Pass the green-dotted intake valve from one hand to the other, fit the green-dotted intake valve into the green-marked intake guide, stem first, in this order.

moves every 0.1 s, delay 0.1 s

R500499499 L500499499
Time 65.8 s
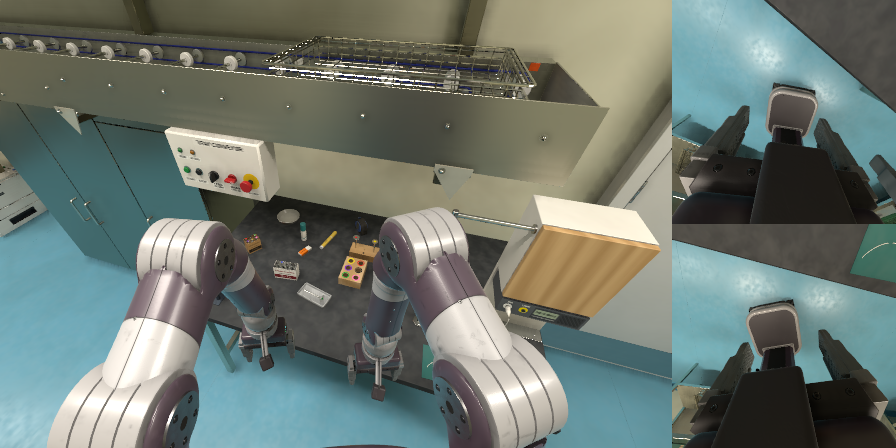C541 R525693328500600501600500510094e529567315 L461688338500600499600500509094e458567310

B502502499
B508508495
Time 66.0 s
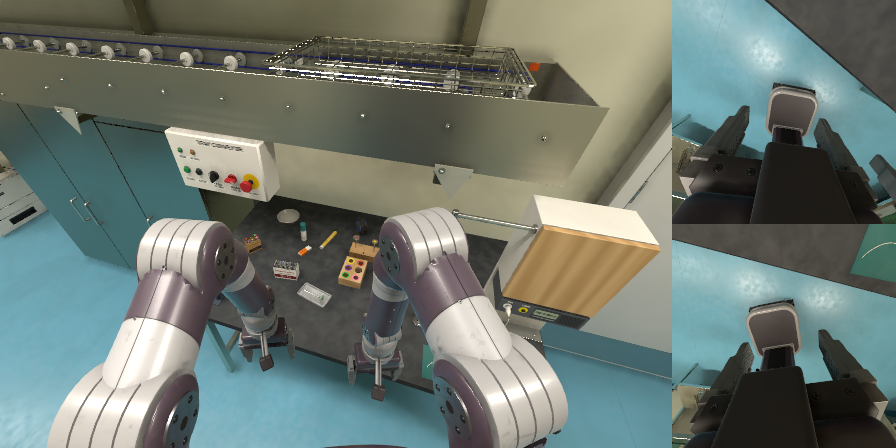C541 R525693328500600501600500509094e529567315 L461688338500600499600500509094e458567310

B515517490
B523526486
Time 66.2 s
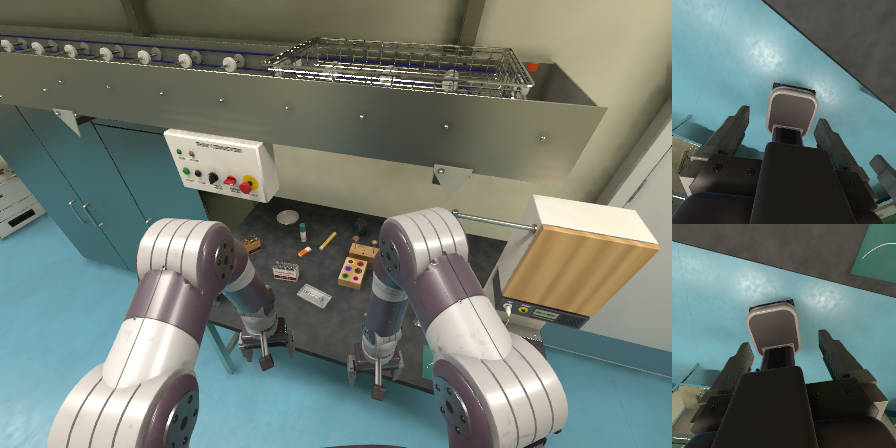C541 R524692329499600501600501509094e528567316 L460688339500600499600500509094e457567311

B530533482
B537540478
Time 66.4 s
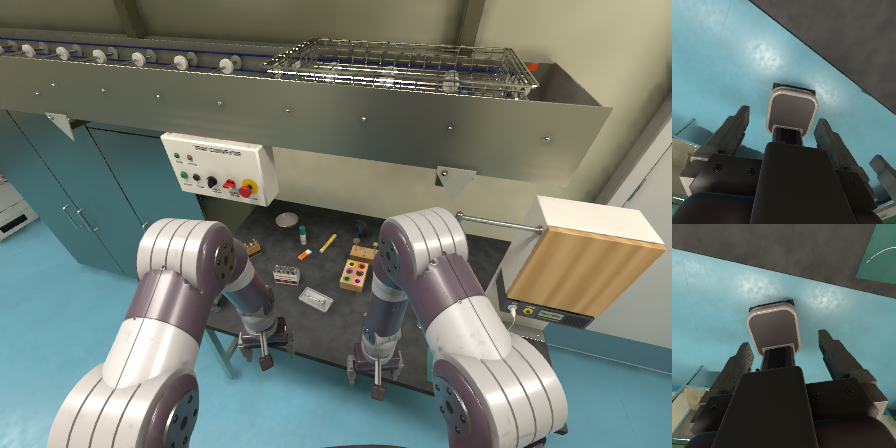C541 R524693329499600501600500510094e529567315 L460688338500600499600500509094e458567310

B541545475
B545548473
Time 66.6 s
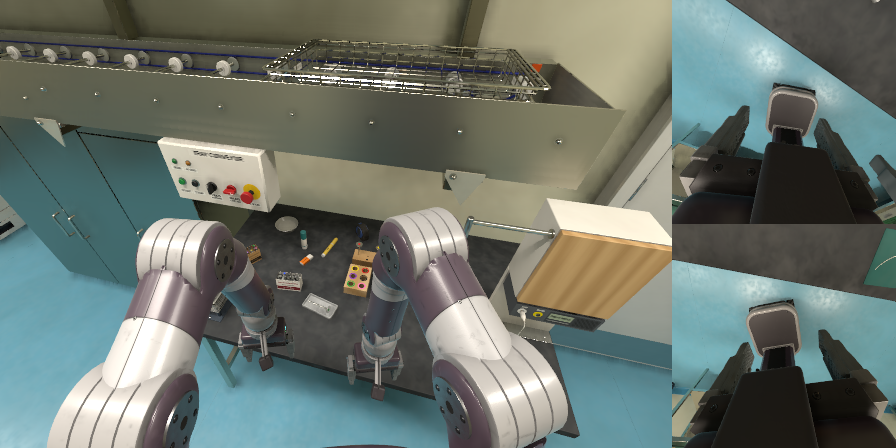C541 R524693328500600501600500510094e530567314 L461688338500600499600500509094e460567309

B547550472
B547551471
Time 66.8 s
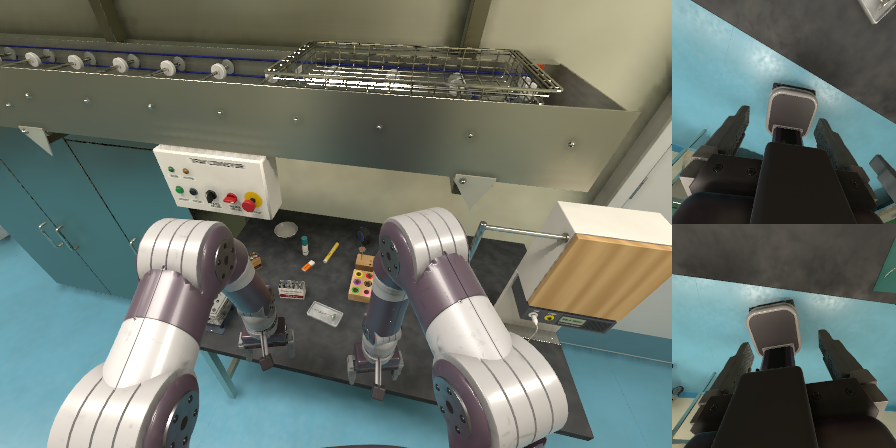C541 R525693328500600501600500509094e531567313 L461688338500600499600500509094e461567308

B546550471
B543546474
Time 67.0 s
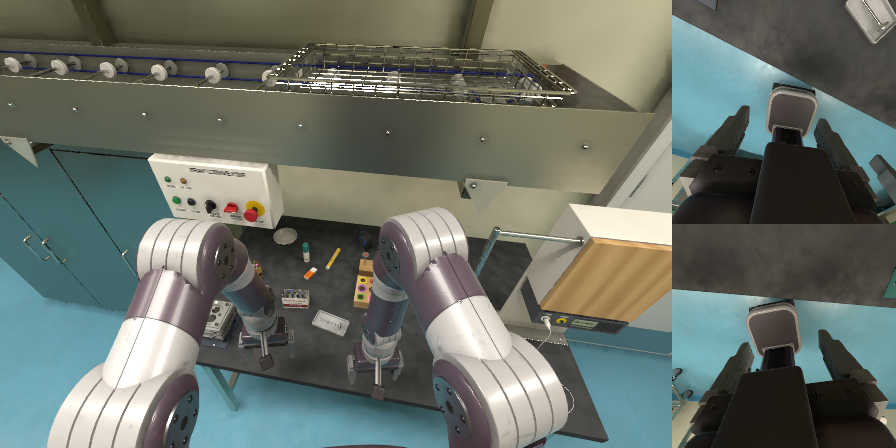C541 R525693328500600501600500509094e531567313 L461688338500600499600500509094e461567308

B540543476
B535538479
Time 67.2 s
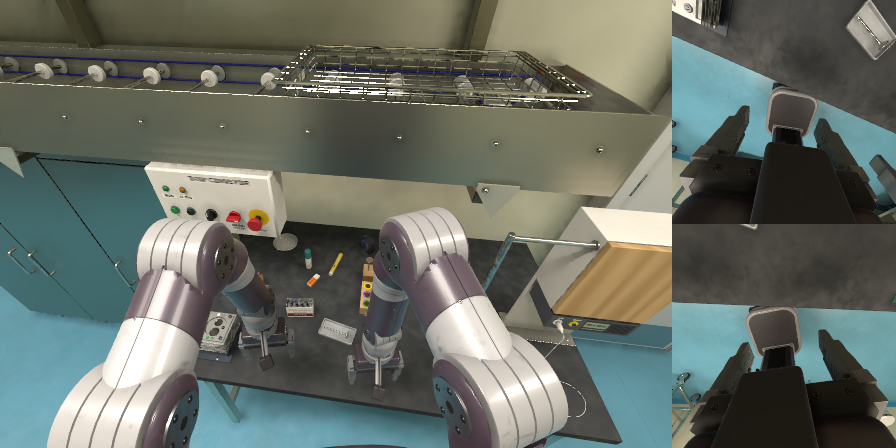C541 R525693328500600501600500509094e532567313 L462688338500600499600500509094e461567308

B528531482
B521523487
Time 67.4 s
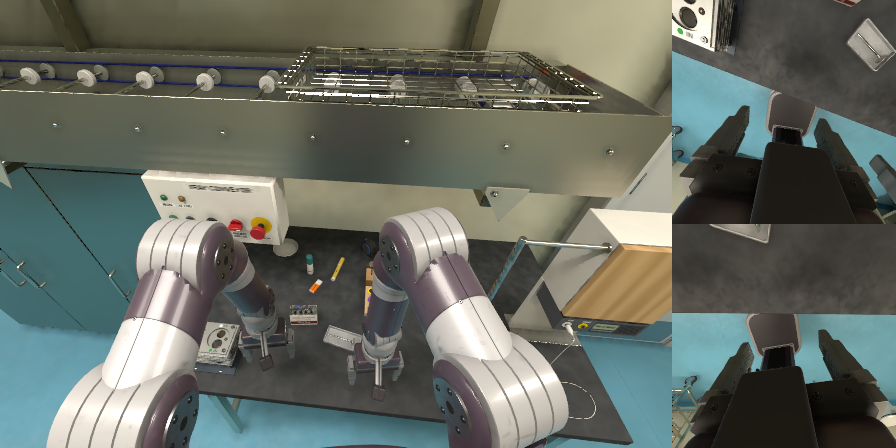C541 R525693327500600501600500509094e531567313 L462688337500600499600500509094e461567308

B514515491
B506507496
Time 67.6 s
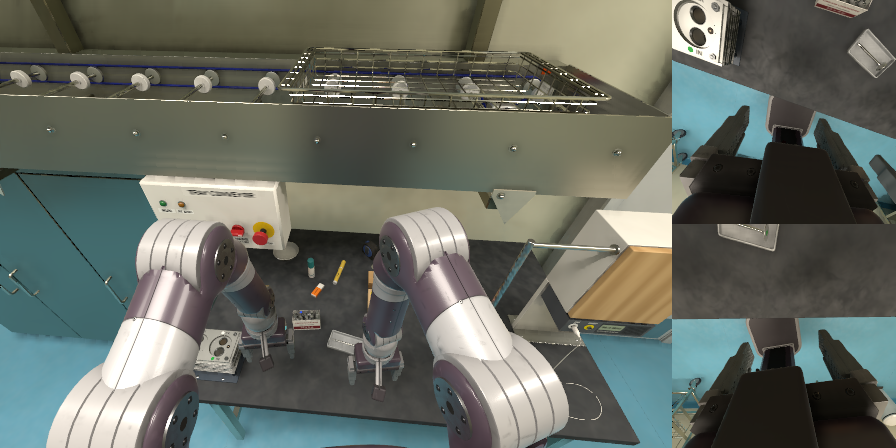C541 R525693327500600501600500509094e531567313 L462688337500600499600500509094e460567309

hold
hold
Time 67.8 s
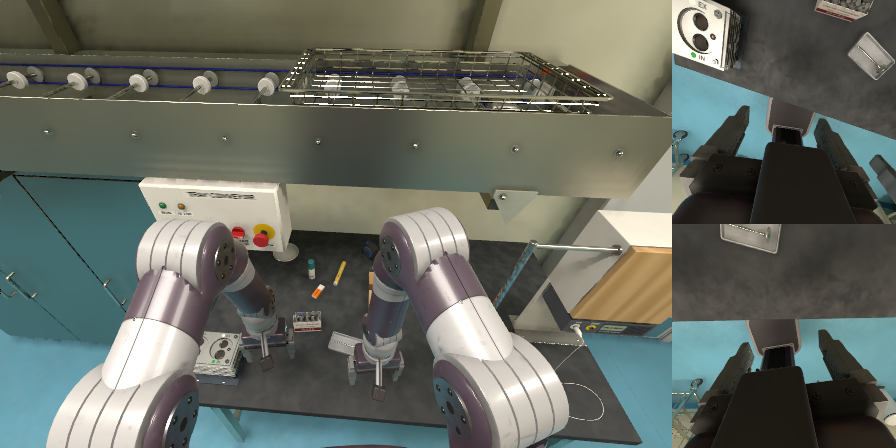C541 R525693327500600501600500509094e530567314 L462688337500600499600500509094e459566309

hold
hold
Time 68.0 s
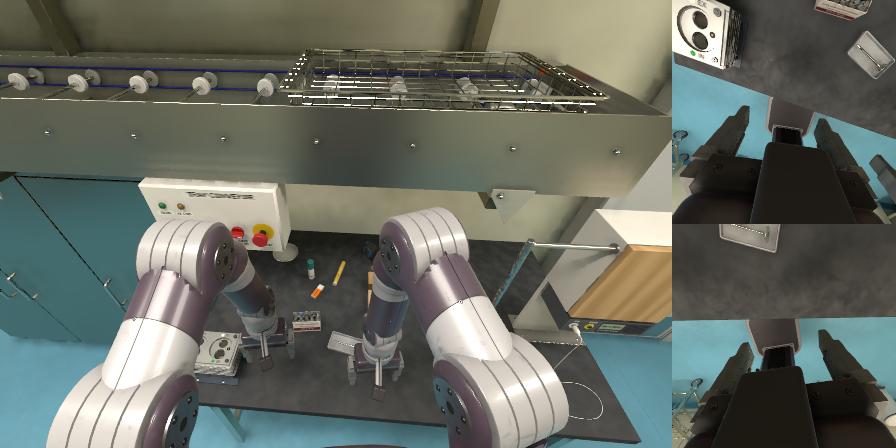C541 R524692328500600501600500509094e528567315 L461688338500600499600500509094e458567311

hold
hold
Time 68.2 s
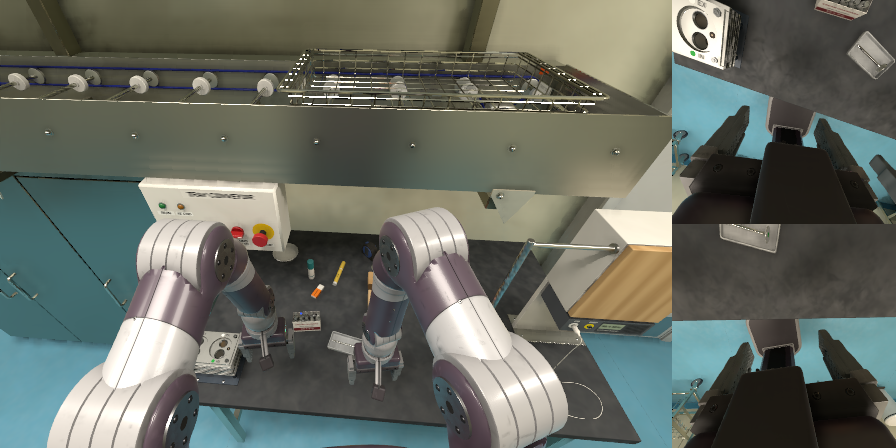C541 R525693328500600501600500509094e529567315 L461688338500600499600500509094e458567310

hold
hold
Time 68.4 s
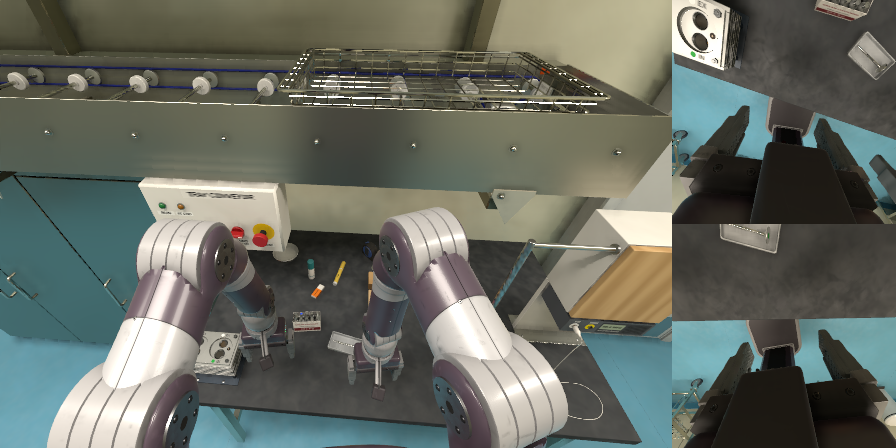C541 R525693328500600501600500509094e529567315 L461688338500600499600500509094e458567310

R498499506500507500460 L499489499500500500460
R495500515500515500460 L498477501500500500460
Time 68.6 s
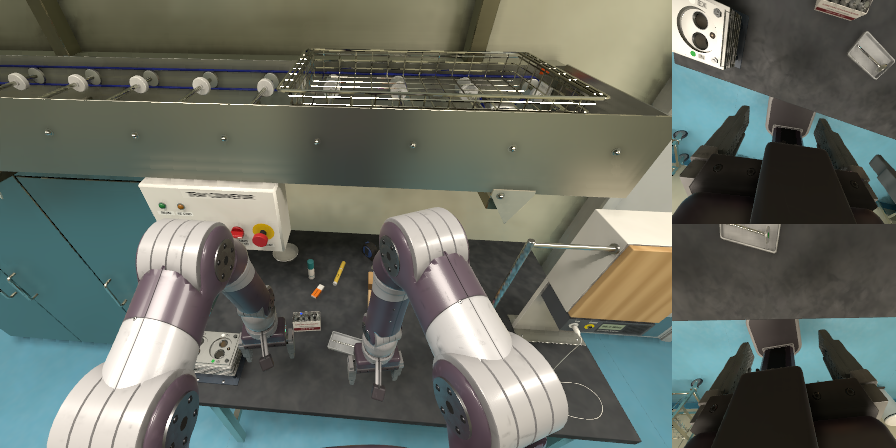C541 R524693328500600501600500509094e529567315 L461688338500600499600500509094e458567310

R492501524500525500460 L495464502500500500460
R491501528500531500479 L493456502500500500482
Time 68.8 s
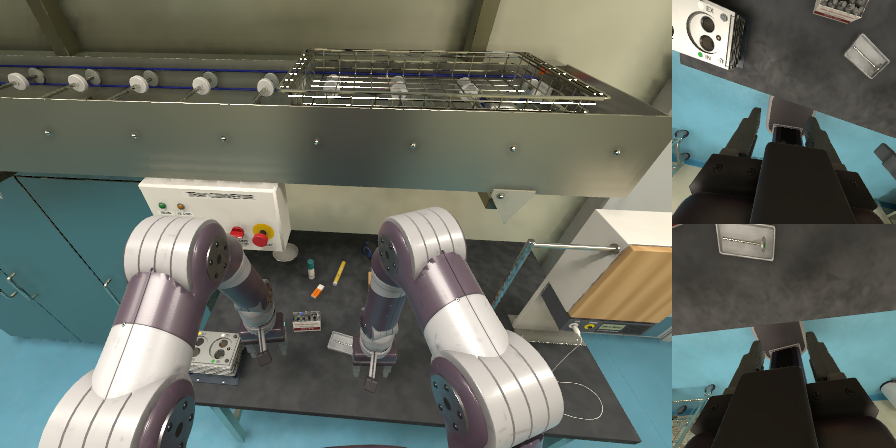C541 R523693332500600500600500495052e528567316 L461682338500600499600500509054e458564308

R491502531500534500500 L491452504
R491503531501535500500 L489453505
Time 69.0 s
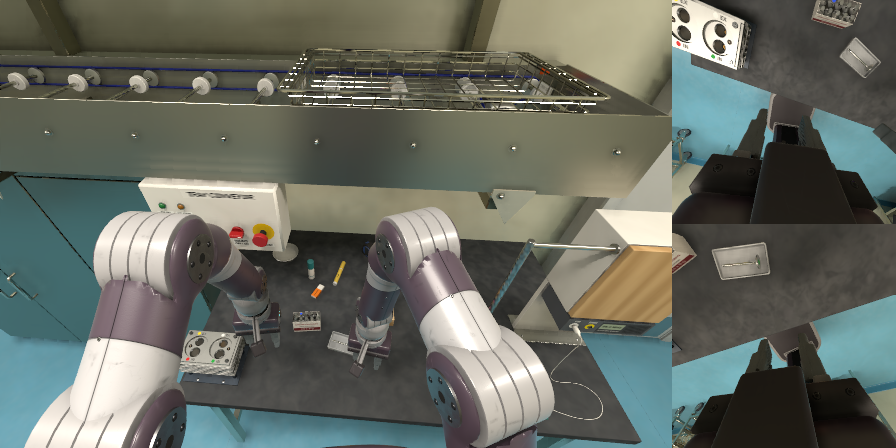C541 R521693339500600500596500471040e528569318 L459672339500600500600500509046e456558303

R490505530501535499500 L486461507
R490506530501535500500 L484471508
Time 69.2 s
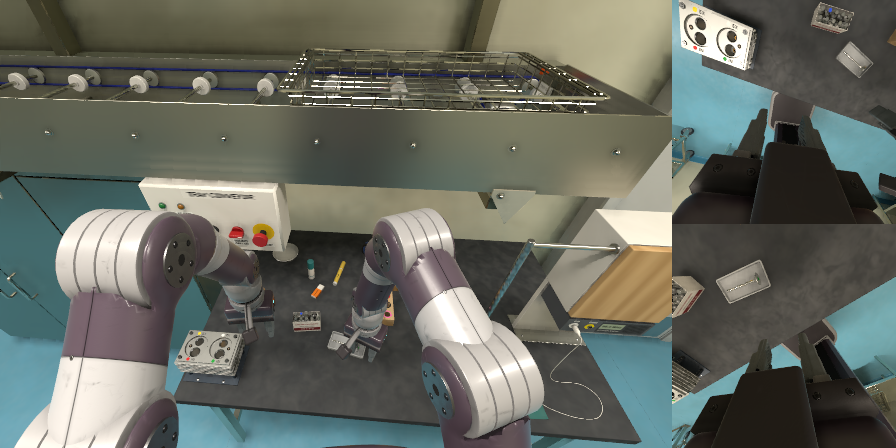C541 R519694346500600500585500448040e527571320 L456663341500600500600500509046e455553297

R491508528500535500500 L487484507500500500500
R492509527501535500500 L492493504
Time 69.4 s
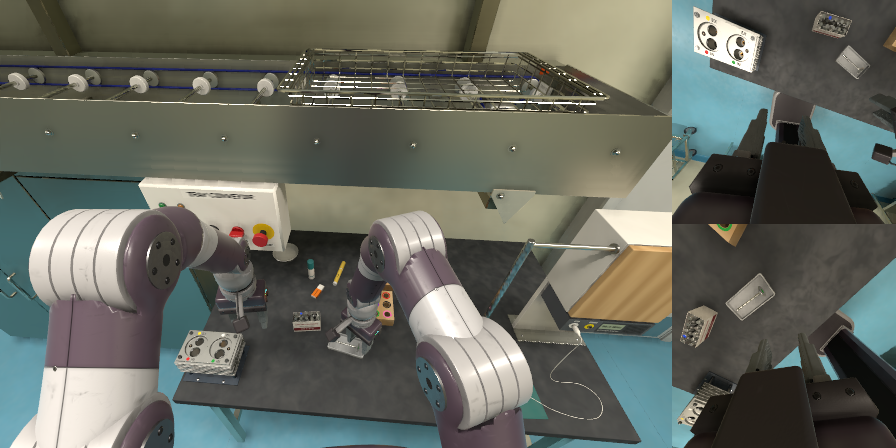C541 R517696352500600500569500428040e526575323 L453658342500600500600500509046e453550295

R492511525501535500500
R492514524501535500500
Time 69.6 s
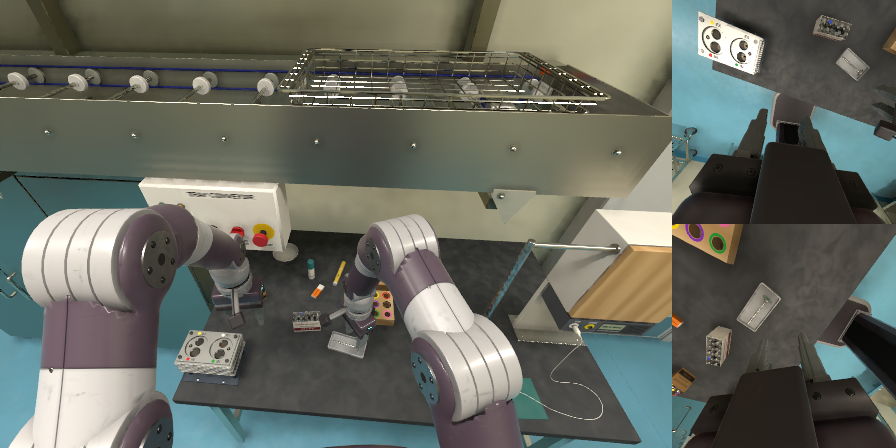C541 R516698357500600500549500413040e526578325 L452657343501600500600499509046e452550294

R493517523501535500500
R494521521501535500500 L500500499
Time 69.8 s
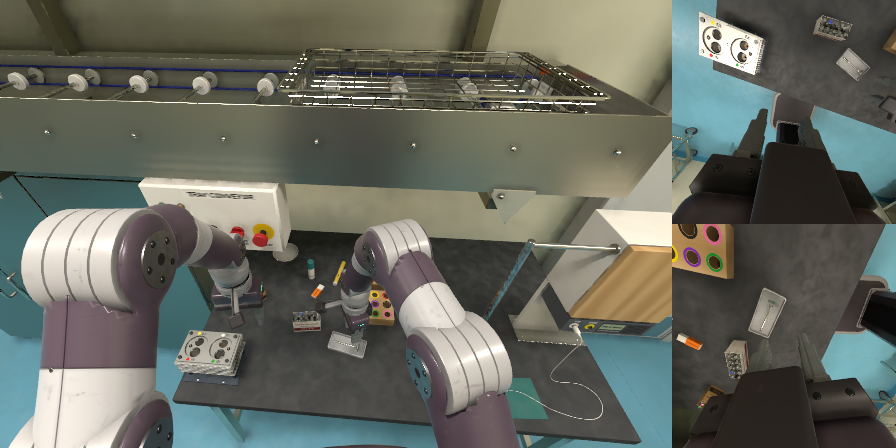C541 R514701362500600499525499403040e525583328 L452657343500600500600500509046e452550294

R495525518501534500500
R495529515501532500500
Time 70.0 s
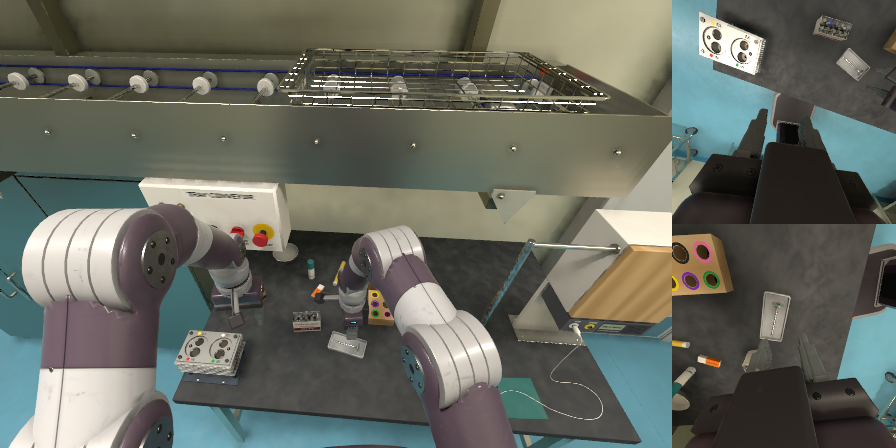C541 R513706367500600499500499400040e524588331 L452657343500600500600500509046e452550294

R497531510501525500500
R498529506501518500500
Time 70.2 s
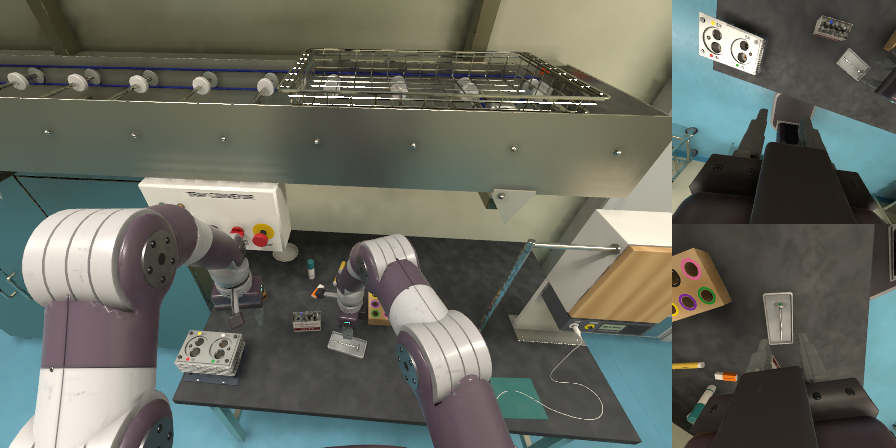C541 R512712370500600499478499402040e523595333 L452657343500600500600500509046e452550294

R499519502501510501500
R499510500
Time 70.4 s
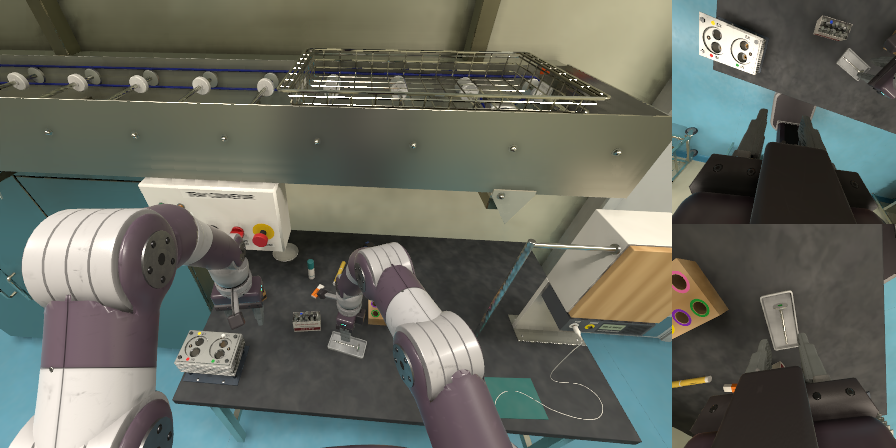C541 R511718371500600499467499406040e523602334 L452657343500600500600500509046e452550294

R500503499
R501501498501500500500
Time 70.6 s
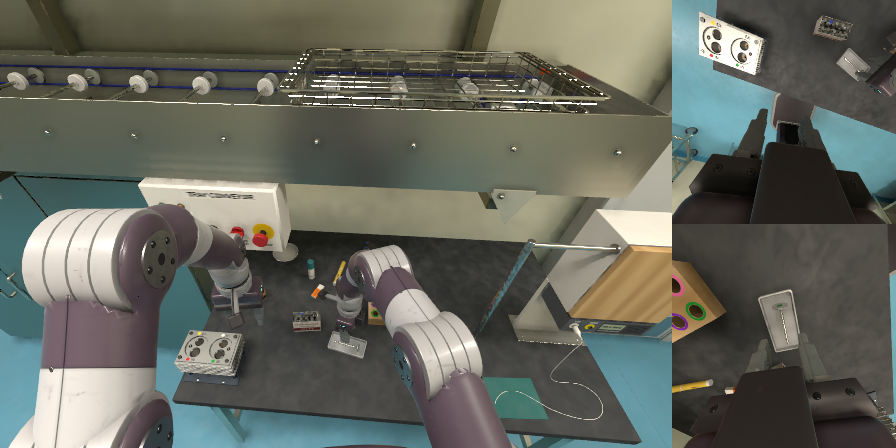C541 R511720371500600499466499406040e523604335 L452657343500600500600500509046e452550294

hold
R500499499
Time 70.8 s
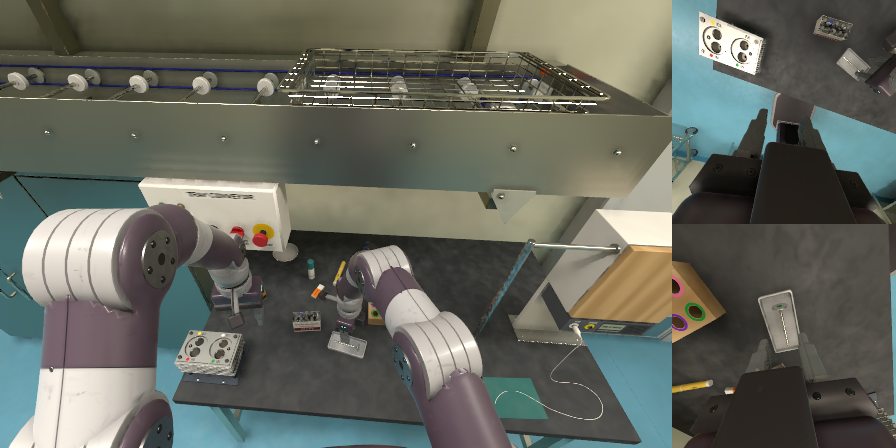C541 R511720371500600500465500406040e523604335 L452657343500600500600500509046e452550294

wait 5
R501498499 L501498498
hold
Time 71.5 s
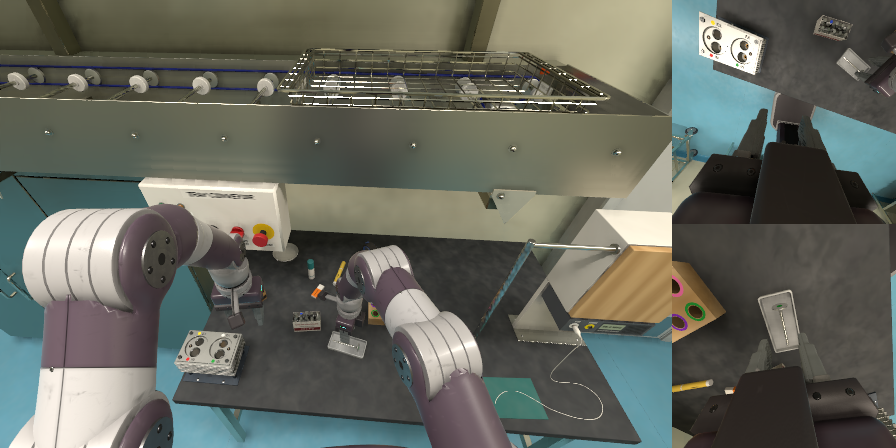C541 R511720371500600500466500406040e523604335 L452657343500600500600500509046e452550294

hold
R500499499
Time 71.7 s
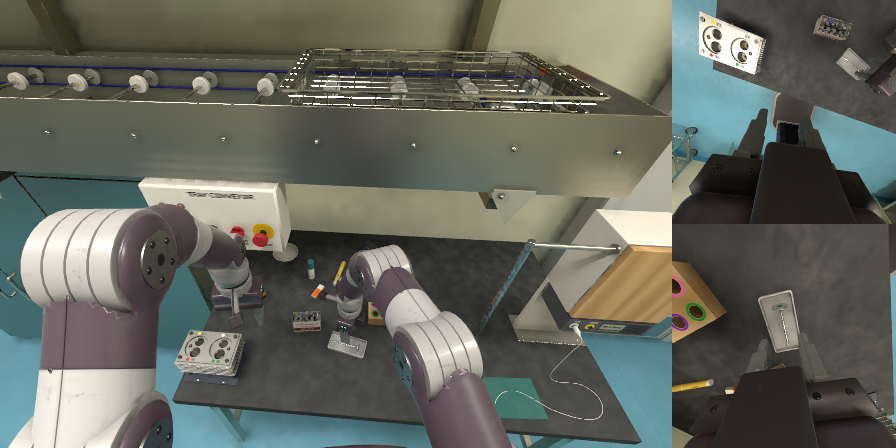C541 R511720371500600500466500406040e523604335 L452657343500600500600500509046e452550294

hold
R500500499500500500477
R500505499
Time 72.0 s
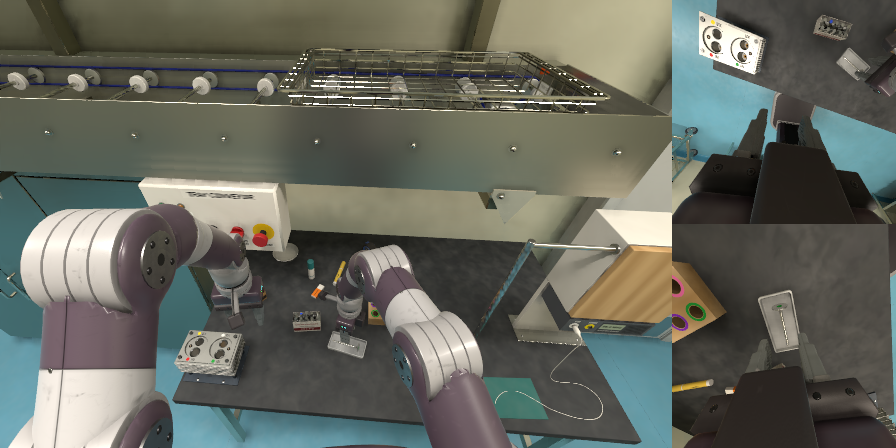C541 R511720371500600500466500406040e523604335 L452657343500600500600500509046e452550294

R500511499
R501519499
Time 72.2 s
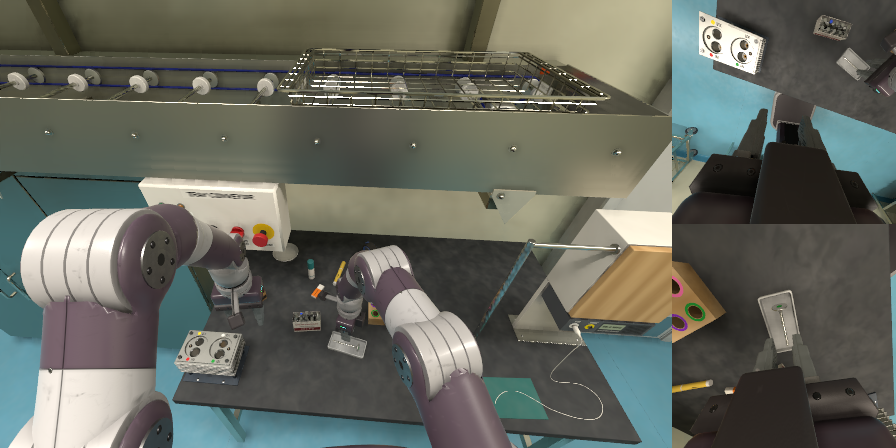C541 R511720371500600500466500406017e523605335 L452657343500600500600500509046e452550294

R501524499
R501526499
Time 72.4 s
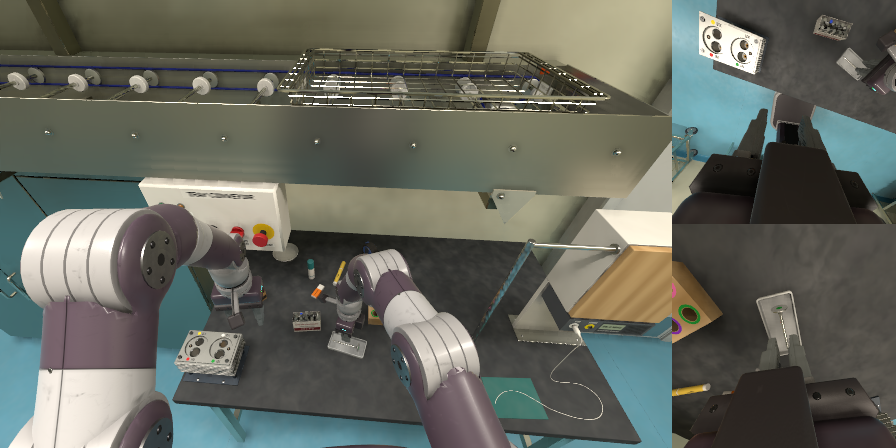C541 R511724371500600500466500406017e523608335 L452657343500600500600500509046e452550294

R501525499
R501520499
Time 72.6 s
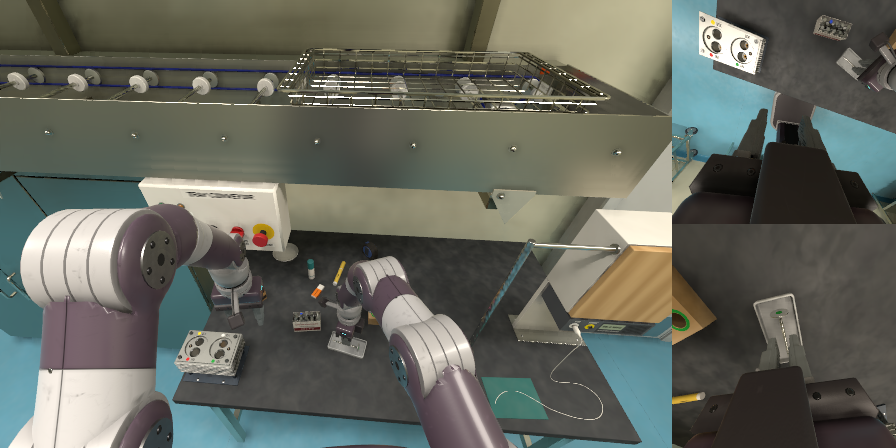C541 R512730371500600500466500406017e523614336 L452657343500600500600500509046e452550294

R500515499
R500509499
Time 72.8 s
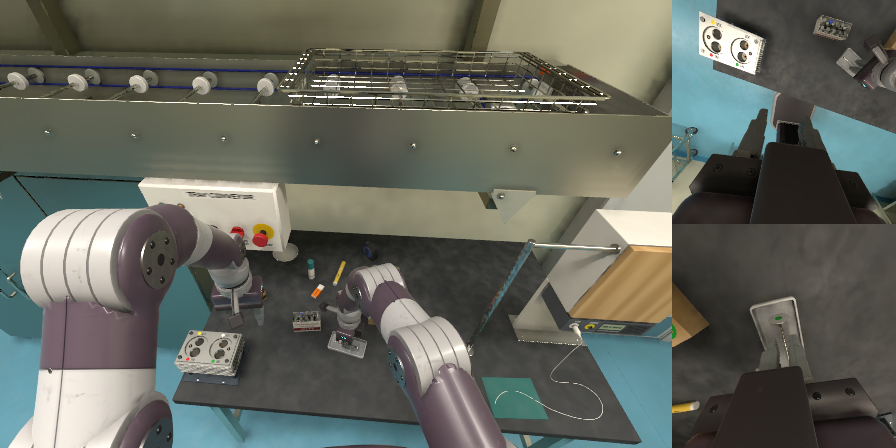C541 R512735371500600500466500406017e523618336 L452657343500600500600500509046e452550294

hold
R500500499
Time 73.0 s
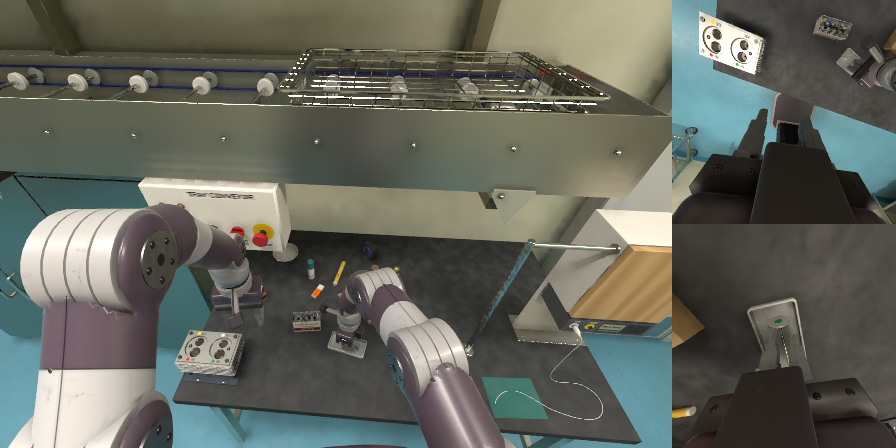C541 R512737371500600500466500406017e523621336 L452657343500600500600500509046e452550294

hold
R500500499500500499483
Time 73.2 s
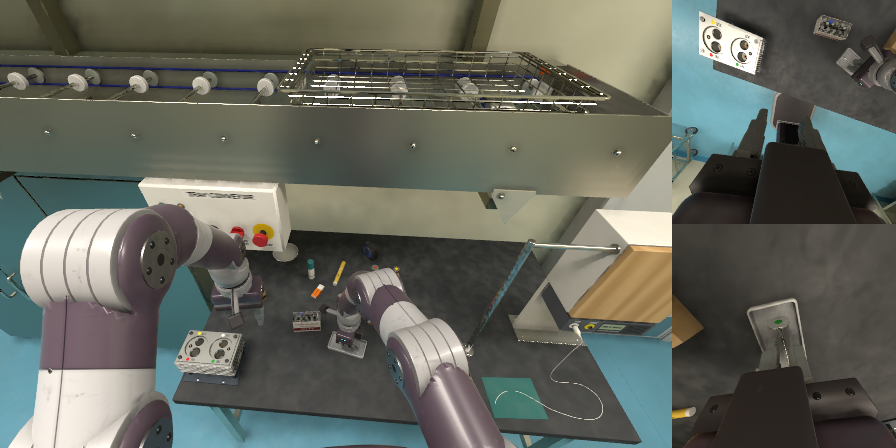C541 R512737371500600500466500406017e523621336 L452657343500600500600500509046e452550294

hold
hold
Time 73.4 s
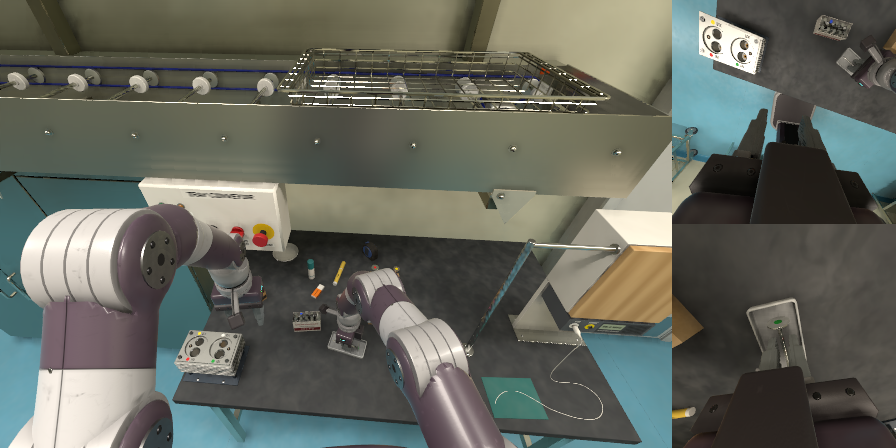C541 R512738371500600500466500406005e523621336 L452657343500600500600500509046e452550294

hold
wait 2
R501485499
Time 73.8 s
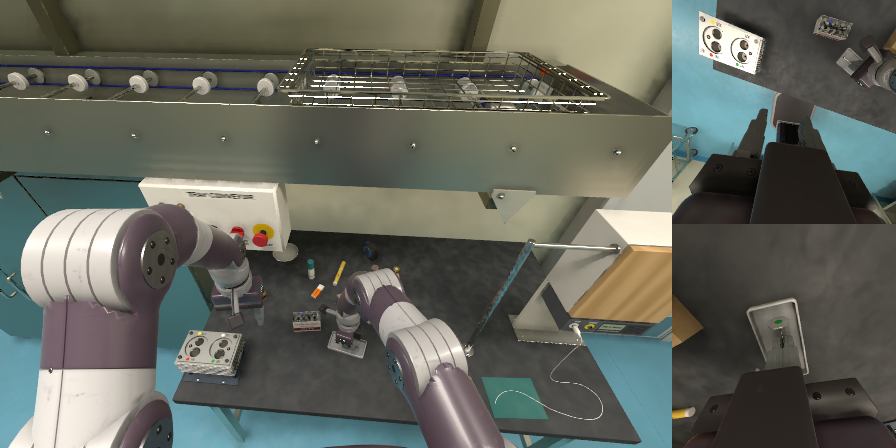C541 R511737371500600500466500406004e522621336 L452657343500600500600500509046e452550294

R501469499501499500500
R499452500505492502500
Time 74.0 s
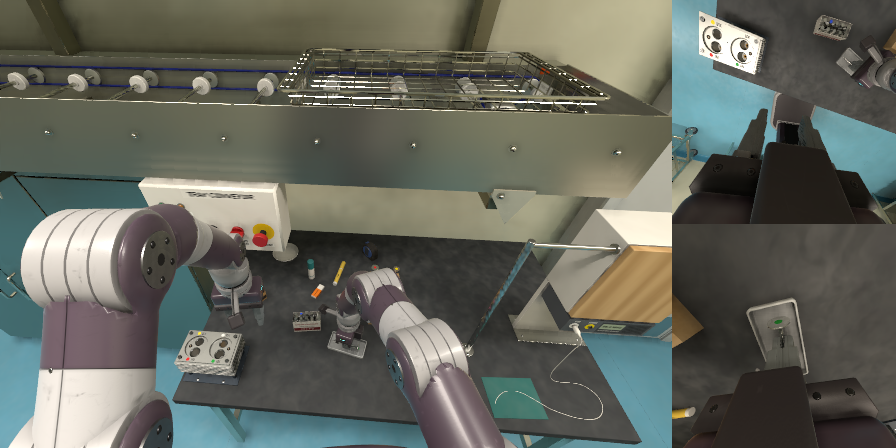C541 R512736371500600500466500406004e522619336 L452657343500600500600500509046e452550294

R499444498509484502500
R498447498514477502500
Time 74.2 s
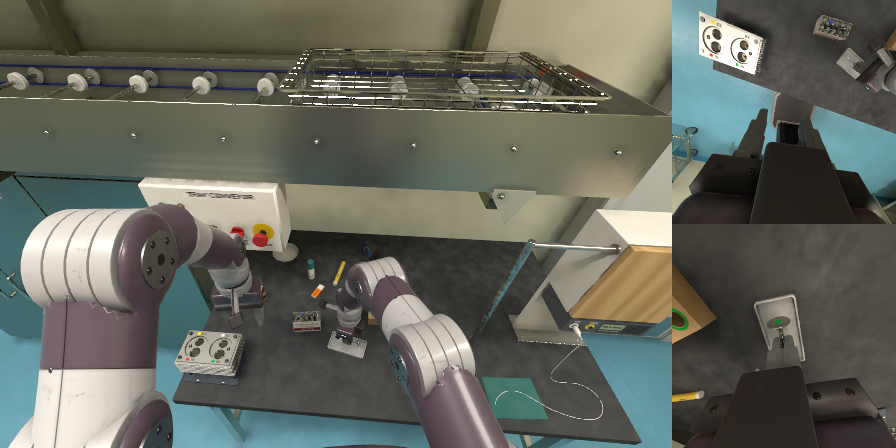C541 R511727371499600504470503405004e523609335 L452657343500600500600500509046e452550294

R498458497516473501500
R498471498515476500500
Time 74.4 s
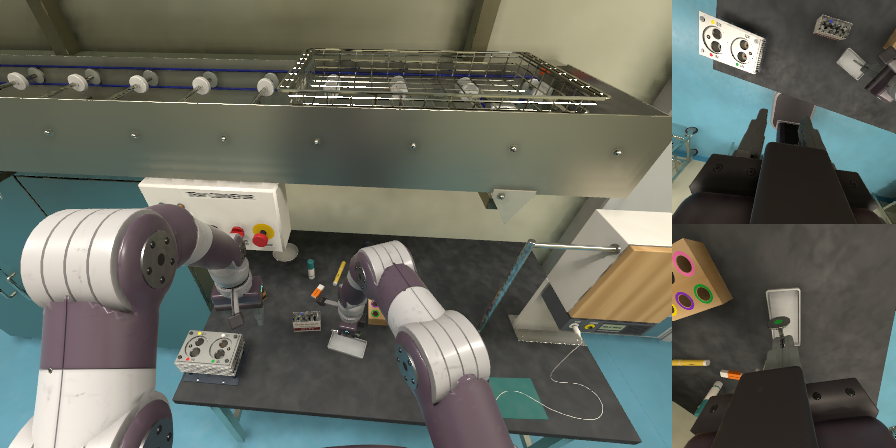C541 R511715371496599513485513402004e523597332 L452657343500600500600500509046e452550294

R497479498512481500500e506486479 Le500500501
R497483498510484500500e508495472 Le500499501
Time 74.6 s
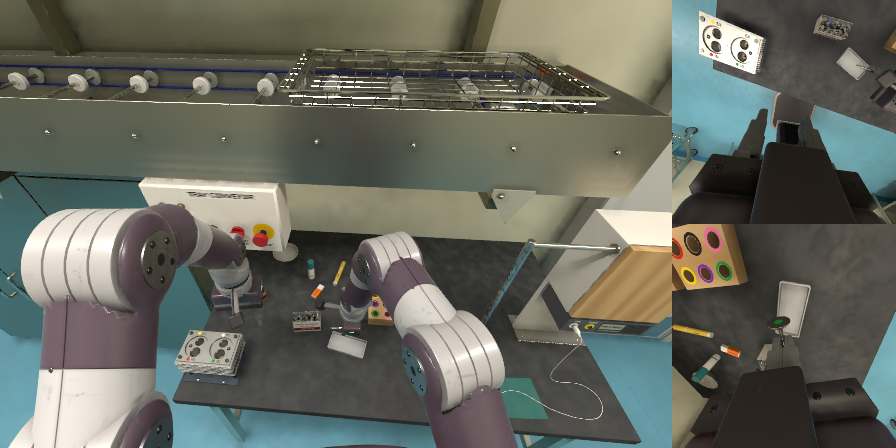C541 R511709371493597523503524403004e524590329 L452657343500600500600500509046e452550294

R497483497510485499500e509499468 Le500499501
R496484496511485499500e509501467 Le500499501
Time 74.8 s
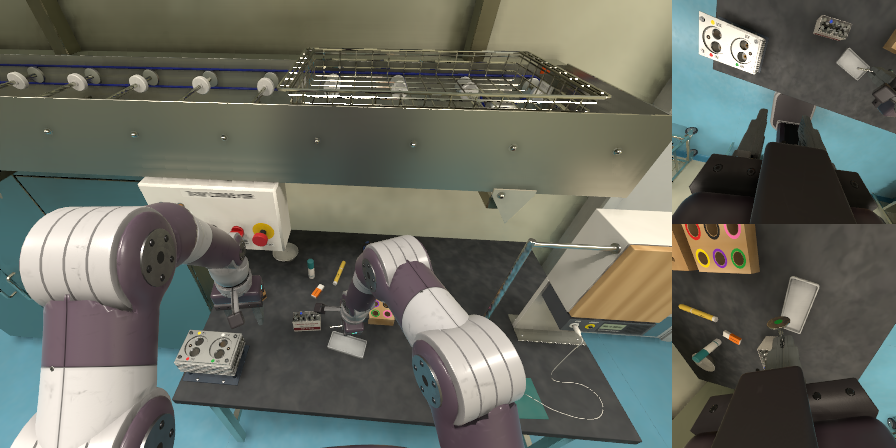C541 R510705370490595530514531406004e526588323 L452657343500600500600500509046e452549294

R495485495511485498500e505496477
R496485495511485497500
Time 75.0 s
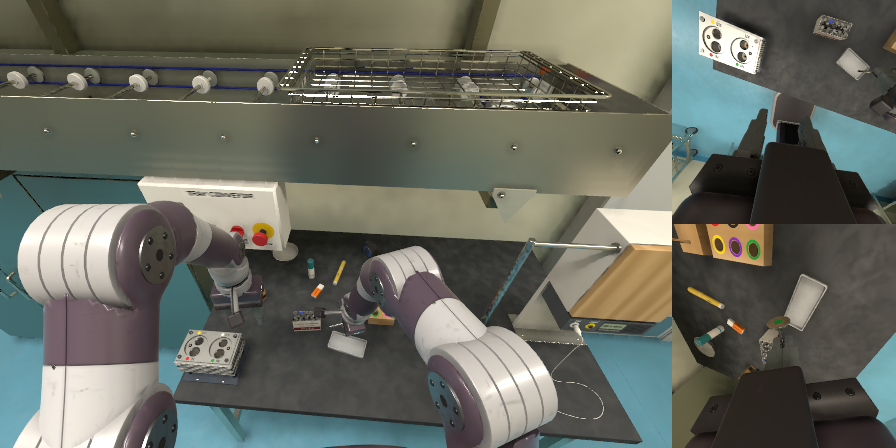C541 R509701370487592536525538411004e528588316 L452656343500600500600500509046e452549294

R495483496513483496500
R493481495517478495500
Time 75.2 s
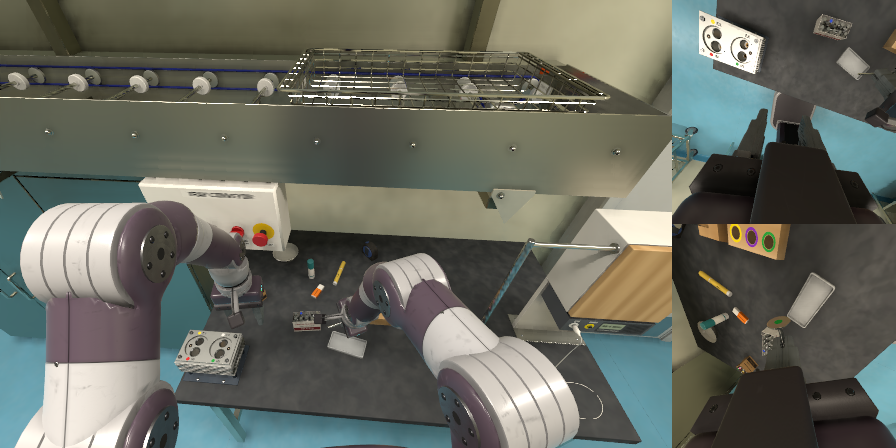C541 R508698369484589544538546420004e528585312 L452657343500600500600500509046e452549295

R490478493520474494500
R489478492521473493500
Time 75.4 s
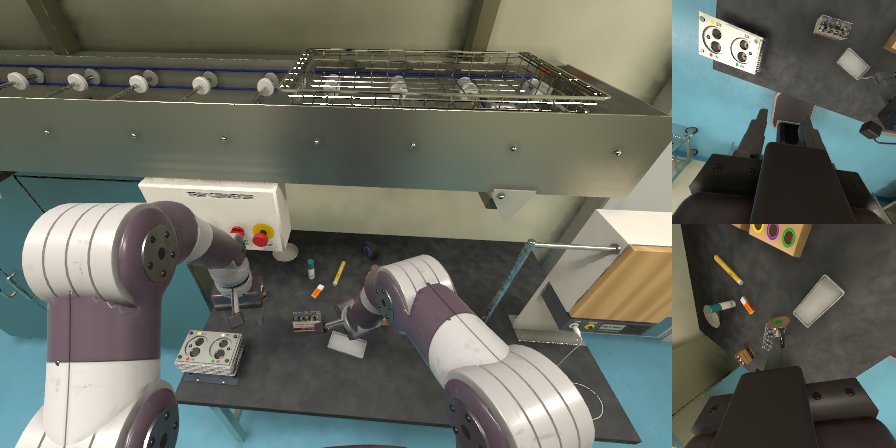C541 R507695368481585550548552430004e529584309 L452657343500600500600500509046e452549295

R488479491521472492500
R486481491521472492500
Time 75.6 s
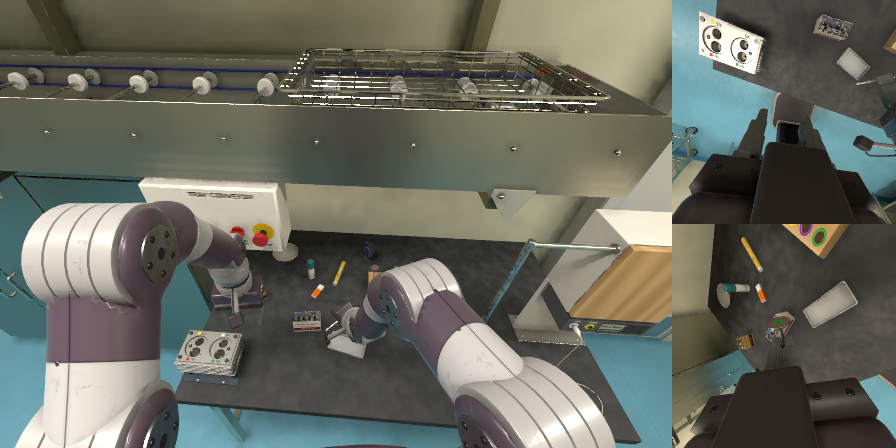C541 R504690367475577558563559449004e529582306 L452657343500600500600500509046e452549295

R484483491521473493500
R483485489522473494500
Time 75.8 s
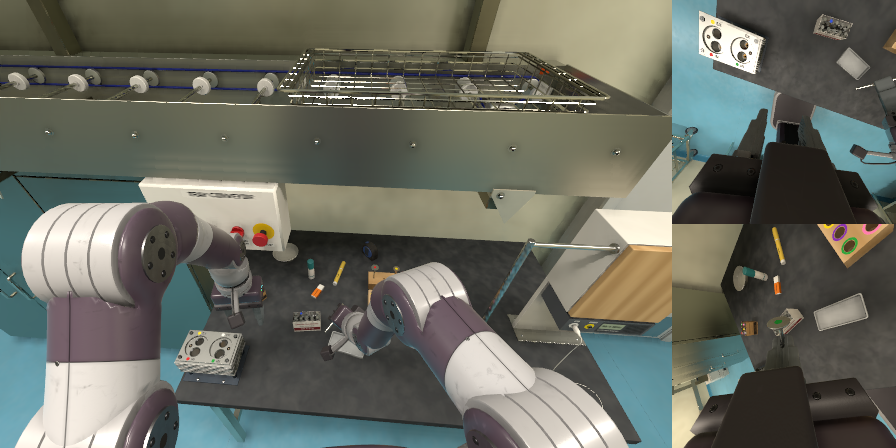C541 R502686365467570563575560472004e530581304 L452657343500600500600500509046e452549295

R482486487523473494500
R481487487523473494500e503508503
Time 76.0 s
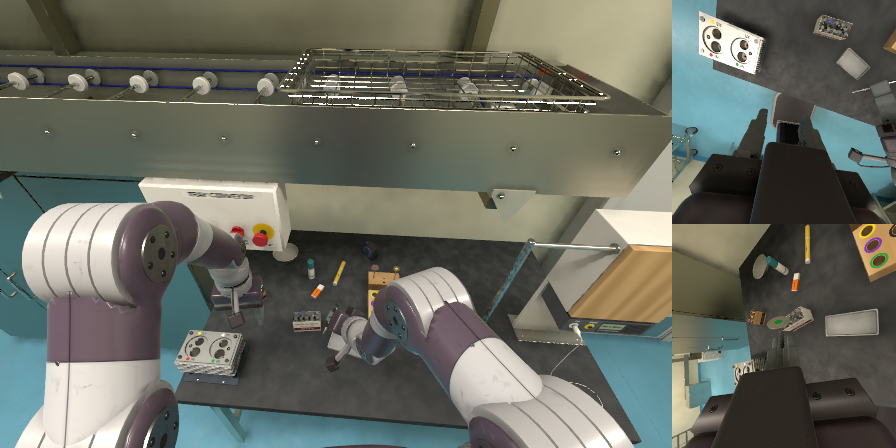C541 R498683363458562567581558497004e531582302 L452657343500600500600500509046e452549295

R479488486524474494500e501510508 L504499499
R477489485525474495500e499513511 L512500500
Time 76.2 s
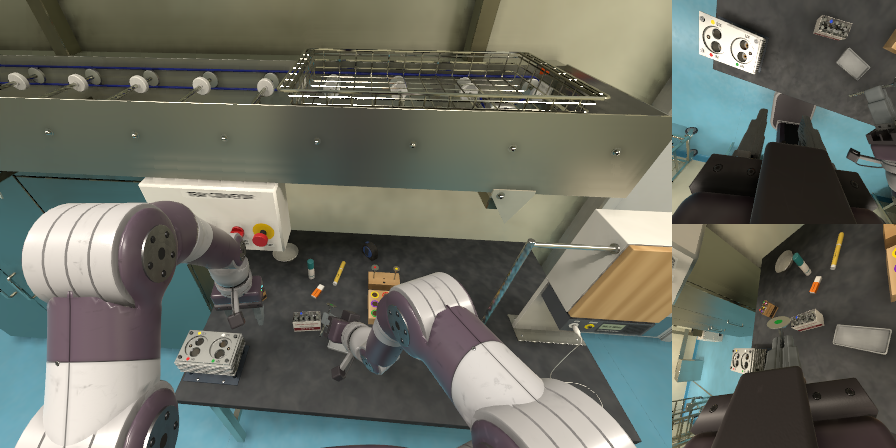C541 R493679360446550567582550528004e531585303 L452657343500600500600500509046e452549296

R475491483526475496500e497516511 L523500502
R473492482526476497500e494519513 L533500503
